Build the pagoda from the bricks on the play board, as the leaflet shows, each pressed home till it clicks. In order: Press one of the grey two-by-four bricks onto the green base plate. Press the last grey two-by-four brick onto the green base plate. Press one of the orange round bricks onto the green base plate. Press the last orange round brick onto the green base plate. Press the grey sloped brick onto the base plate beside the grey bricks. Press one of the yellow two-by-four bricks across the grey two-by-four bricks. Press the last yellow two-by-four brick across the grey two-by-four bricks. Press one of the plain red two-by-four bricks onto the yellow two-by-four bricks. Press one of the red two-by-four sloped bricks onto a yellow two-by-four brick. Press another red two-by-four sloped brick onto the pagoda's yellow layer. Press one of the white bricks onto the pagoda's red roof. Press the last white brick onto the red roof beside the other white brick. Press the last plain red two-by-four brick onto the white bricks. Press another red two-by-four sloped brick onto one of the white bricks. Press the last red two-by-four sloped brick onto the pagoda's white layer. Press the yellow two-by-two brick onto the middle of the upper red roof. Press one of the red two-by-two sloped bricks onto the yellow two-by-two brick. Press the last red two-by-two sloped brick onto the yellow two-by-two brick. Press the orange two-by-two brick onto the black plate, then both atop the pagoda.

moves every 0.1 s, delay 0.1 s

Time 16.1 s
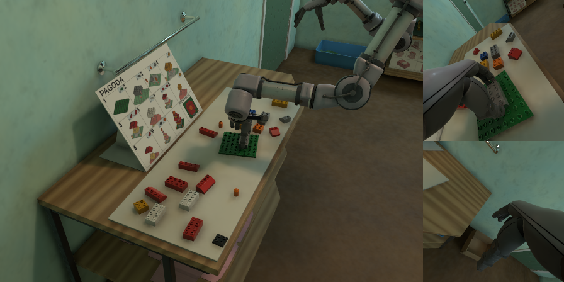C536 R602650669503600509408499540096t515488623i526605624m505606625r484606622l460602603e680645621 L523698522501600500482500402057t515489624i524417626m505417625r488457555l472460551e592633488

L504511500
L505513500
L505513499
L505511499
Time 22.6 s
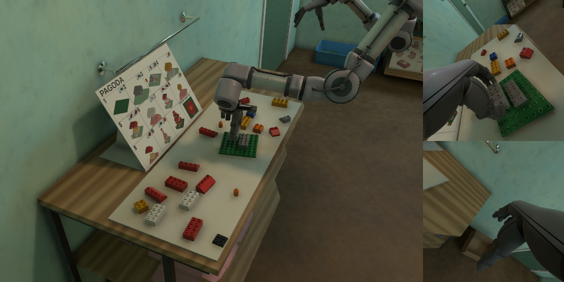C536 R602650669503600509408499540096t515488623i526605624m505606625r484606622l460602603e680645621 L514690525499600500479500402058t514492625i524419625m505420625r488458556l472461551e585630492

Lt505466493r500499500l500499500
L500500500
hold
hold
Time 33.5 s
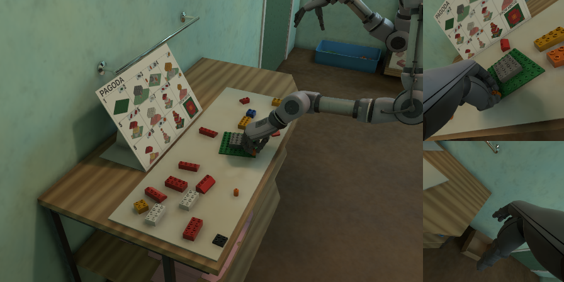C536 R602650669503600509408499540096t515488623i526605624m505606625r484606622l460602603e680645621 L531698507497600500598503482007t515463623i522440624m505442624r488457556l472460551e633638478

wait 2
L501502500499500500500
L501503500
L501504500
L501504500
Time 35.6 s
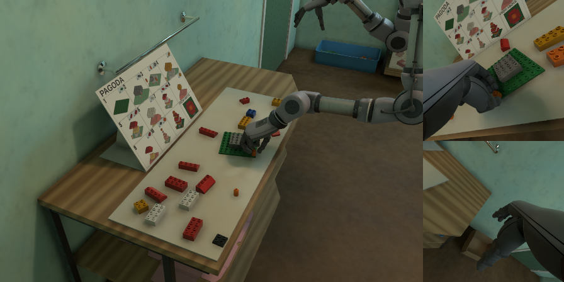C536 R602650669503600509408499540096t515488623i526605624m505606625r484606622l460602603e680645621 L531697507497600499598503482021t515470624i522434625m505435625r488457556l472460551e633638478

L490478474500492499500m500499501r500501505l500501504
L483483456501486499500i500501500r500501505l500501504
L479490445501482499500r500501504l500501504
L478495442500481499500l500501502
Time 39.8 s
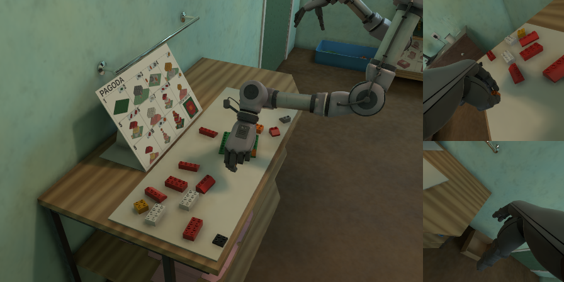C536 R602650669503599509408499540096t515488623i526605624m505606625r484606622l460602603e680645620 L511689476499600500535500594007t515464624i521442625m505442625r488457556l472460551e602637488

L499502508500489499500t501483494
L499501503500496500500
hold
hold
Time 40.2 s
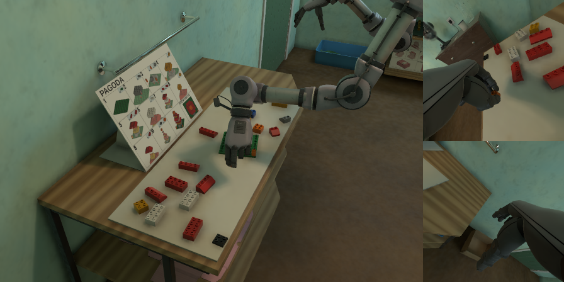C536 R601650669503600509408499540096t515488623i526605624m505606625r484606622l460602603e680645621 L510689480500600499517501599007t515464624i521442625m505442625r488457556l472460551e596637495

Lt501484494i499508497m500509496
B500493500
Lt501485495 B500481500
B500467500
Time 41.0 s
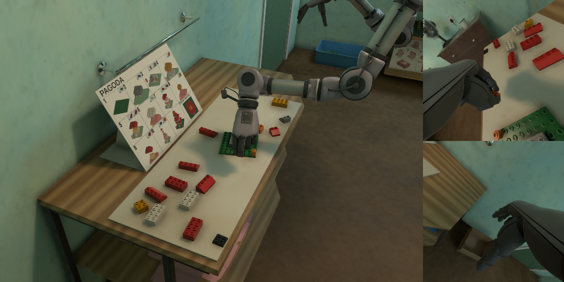C536 R609650685503600509408499540096t515488623i526605624m505606625r484606622l460602603e688645637 L517689496500600499517501599007t515464624i521442625m505442625r488457556l472460551e604637511

B500434501
B500440501
B500446500
B500457500
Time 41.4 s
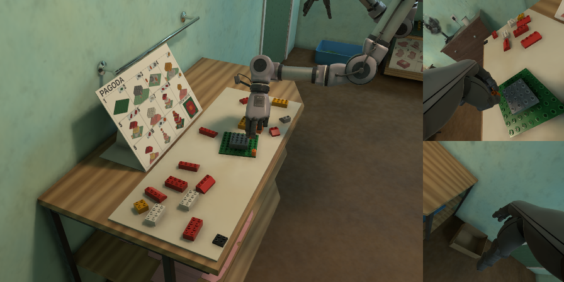C536 R620649710503600509408499540096t515488623i526605624m505606625r484606622l460602603e699645661 L529689521500600499517501599007t515464624i521442625m505442625r488457556l472460551e615637536

B500468500
B500482500
hold
hold
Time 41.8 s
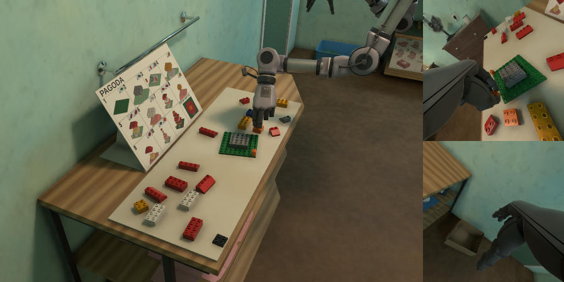C536 R626649723503600509408499540096t515488623i526605624m505606625r484606622l460602603e705645675 L535689535500600499517501599007t515464624i521442625m505442625r488457556l472460551e621637549

hold
hold
hold
hold
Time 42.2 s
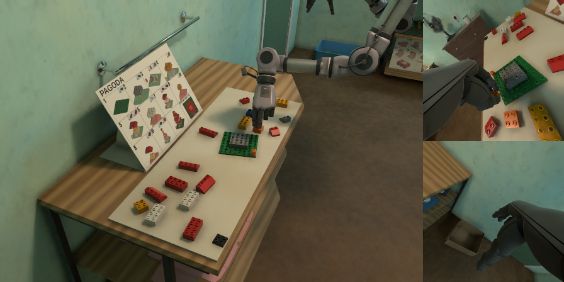C536 R626650722503600509408499540096t515488623i526605624m505606625r484606622l460602603e705645674 L535689533500600499517501599007t515464624i521442625m505442625r488457556l472460551e621637548

hold
hold
hold
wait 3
L500506502
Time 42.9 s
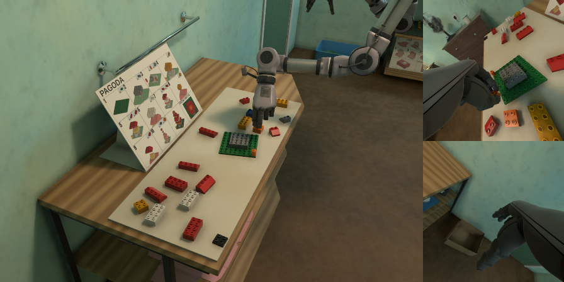C536 R626650722503600509408499540096t515488623i526605624m505606625r484606622l460602603e705645674 L535689534500600499517501599007t515464624i521442625m505442625r488457556l472460551e621637549

L499513504
L499516504
L500515501
L500511499
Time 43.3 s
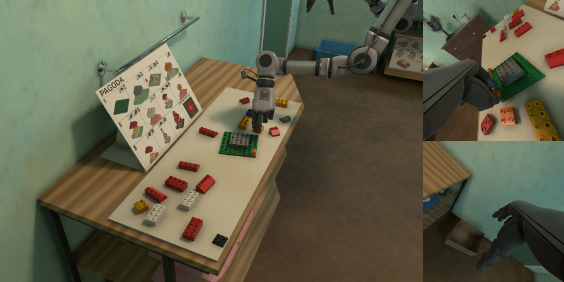C536 R626650722503600509408499540096t515488623i526605624m505606625r484606622l460602603e705645674 L534693535500600499517501599007t515464624i521442625m505442625r488457556l472460551e620637551

L500508500
L500505501
L500504500
L501504499
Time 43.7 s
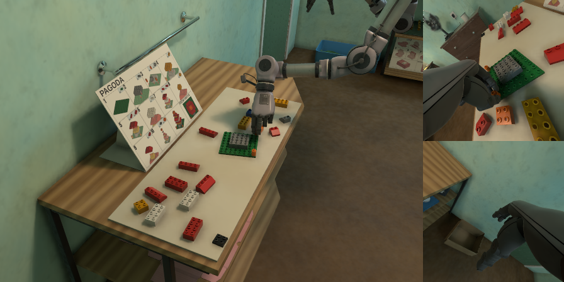C536 R626650722503600509408499540096t515488623i526605624m505606625r484606622l460602603e705645674 L534697535500600499517501599007t515464624i521442625m505442625r488457556l472460551e620637552

L500503500
hold
hold
hold
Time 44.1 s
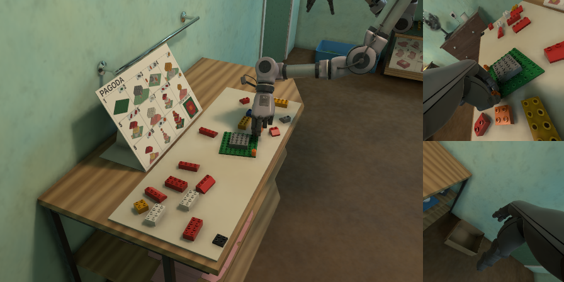C536 R626650722503600509408499540096t515488623i526605624m505606625r484606622l460602603e705645674 L534698535500600499517501599007t515464624i521442625m505442625r488457556l472460551e620637552

hold
hold
L501501500501500500500
L501502501502500499500
L501503501
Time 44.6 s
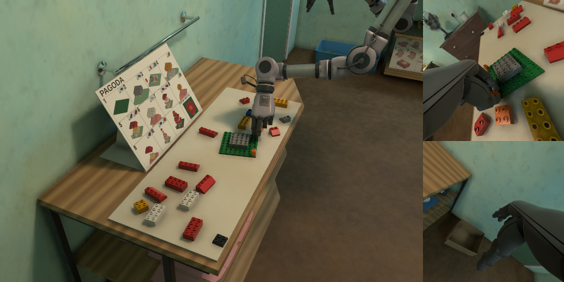C536 R626650722503600509408499540096t515488623i526605624m505606625r484606622l460602603e705645674 L535698535500600500517500599007t515464624i521442625m505442625r488457556l472460551e620637552

L501504501
L502505501
L502505501
hold
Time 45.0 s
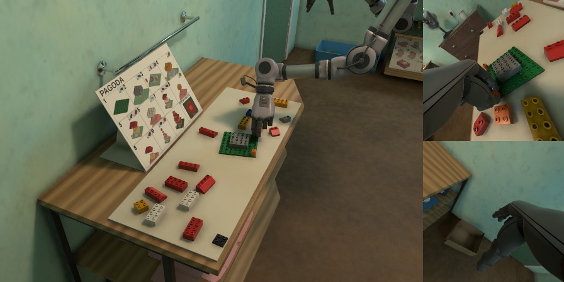C536 R626650722503600509408499540096t515488623i526605624m505606625r484606622l460602603e705645674 L535699535500600501517499599007t515464624i521442625m505442625r488457556l472460551e620637552

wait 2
L501502501t501492498i500504499m500504499
L501501501t500501500i500501500m500501500
Li500499500m500499500
L500501500
L500500500t500501500i500499500m500499500
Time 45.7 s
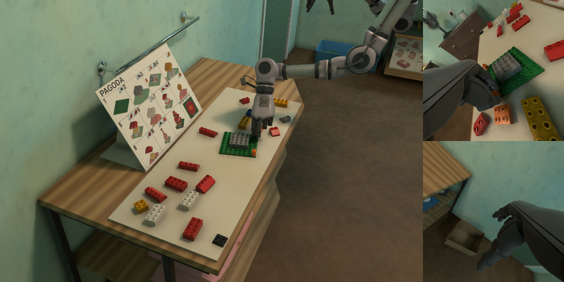C536 R626650722503600509408499540096t515488623i526605624m505606625r484606622l460602603e705645674 L535699535501600501517499599010t515466624i522441625m505441625r488457556l472460551e620637552

L500499500i500499500m500499500
L500497500t500505500i500495500m500495500
L500493500t500508500i501490500m500489499r500502504l500501504
L500485500t500511500i501487500m500488500r500503506
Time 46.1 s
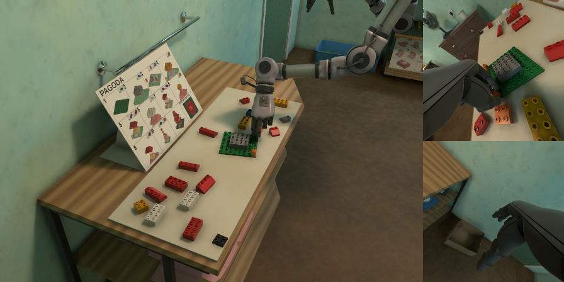C536 R626650722503600509408499540096t515488623i526605624m505606625r484606622l460602603e705645674 L535698535501600501517499599017t515469624i522437625m505437625r488457556l472460551e620637552

L503478503500503500500t500512500i501488500m500489500r500502507l500501505
L514473513500512500500t500512500i501489500m500490500r500501506l500501504
L526474523500522500500t500509500m500493500l500501504
L536486531500528500500
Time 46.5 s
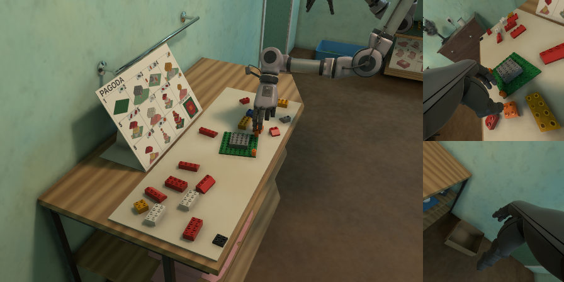C536 R625649722503600509408499540096t515488623i526605624m505606625r484606622l460602603e705645674 L538689538500600501528499596046t515483624i523422625m505422625r489460564l473462557e624638549

L539496535500532500500r500500501
L540504536500533500500m500499500
L539507536500533500500
L535511531500529500500
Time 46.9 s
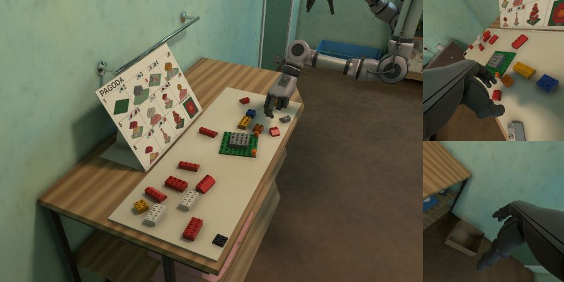C536 R626650722503600509408499540096t515488623i526605624m505606625r484606622l460602603e705645674 L554687552500600500567500574052t515487624i524420625m505420625r489460566l473462559e646643548

L528513526501524501500
L519515518501517501500
L512515511501511500500
L505510505
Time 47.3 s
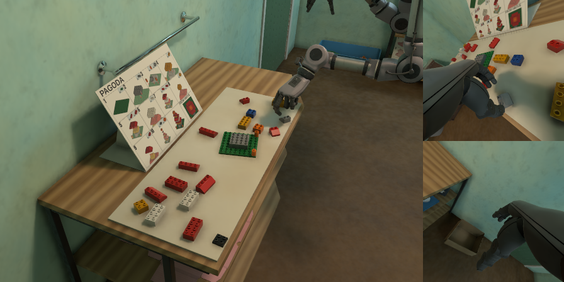C536 R626650722503600509408499540096t515488623i526605624m505606625r484606622l460602603e705645674 L564692562500600499586500550052t515487624i524420625m505420625r489460566l473462559e664643551

hold
L500501500500500500500
hold
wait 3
L500509500t500496500i500503500m500503500
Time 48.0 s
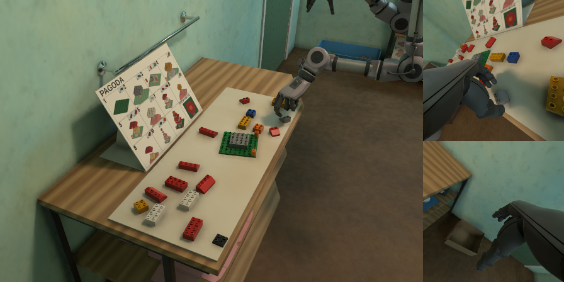C536 R626650722503600509408499540096t515488623i526605624m505606625r484606622l460602603e705645674 L565694563500600500588500548052t515487624i524420625m505420625r489460566l473462559e665643551

L499517500500501500500t500495500i500505500m500505500
L499517500t500495500
L500511500t500496500i500504500m500505500
L500505500t500496500i500504500m500505500
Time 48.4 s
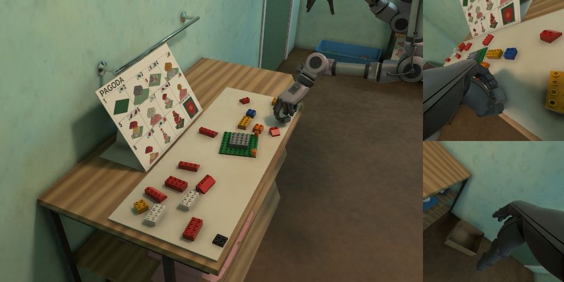C536 R626650722503600509408499540096t515488623i526605624m505606625r484606622l460602603e705645674 L565700563500600500588500547043t515482624i523424625m505424625r489460566l473462559e665643552

Li500504500m500505500
Lt500497500i500504500m500505500
Lt500496500i500504500m500505500
Li500504500m500505500
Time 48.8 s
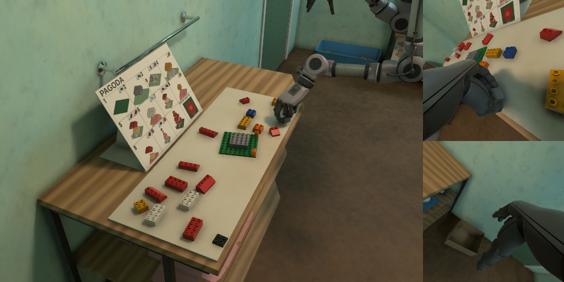C536 R626650722503600509408499540096t515488623i526605624m505606625r484606622l460602603e705645674 L565701563500600500588500547033t515478624i523429625m505431625r489460566l473462559e665643552

Lt500496500i500504500m500505500
Lt500501500i500504500m500499500
Li500501500m500499500
Lt501487497i500504499m500506498r500500499
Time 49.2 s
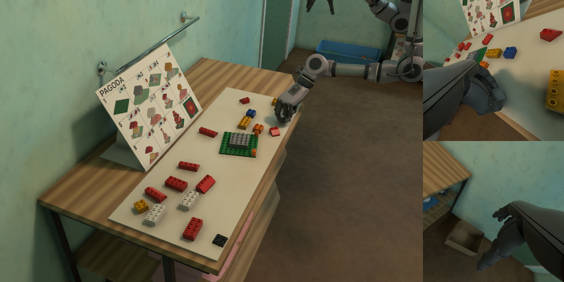C536 R626650722503600509408499540096t515488623i526605624m505606625r484606622l460602603e705645674 L565700563500600500588500547030t515478625i522433625m505433626r489460566l473462559e665643552

Lt502474492i499509497m500513495r500500497l500500497
Lt503467488i499514495m500516493
Lt503469489i499515495m500516493r500500497
Lr500500497l500500498
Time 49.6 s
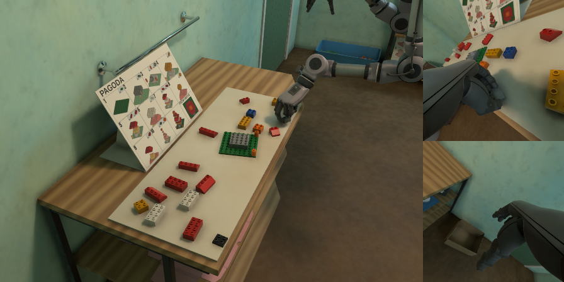C536 R626650722503600509408499540096t515488623i526605624m505606625r484606622l460602603e705645674 L565700563500600500588500547025t515474624i522434625m505434625r489460563l473462556e665643552

L500498500l500500498
L500495499r500500497l500500498
L499486499500503500500
L498479498500508500500t503474491i499509498r500499497l500499498
